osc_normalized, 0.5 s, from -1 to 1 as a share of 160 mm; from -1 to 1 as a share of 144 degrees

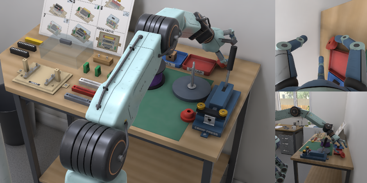R 736 -382 91, 51 -53 -68, -32 62 -72, 84, tips 0 -50 147, 43 25 146, -43 25 147. Base. Camera -693 -142 1024, 78 5 -63, 6 -100 0

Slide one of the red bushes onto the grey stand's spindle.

[0.081, -0.073, -0.263, 0.000, 0.000, 0.000, -0.19, 0.000, 0.000, 0.000, 0.000, 0.000, 0.000, 0.000, 0.000, 0.000, 0.000, 0.000, 0.000]
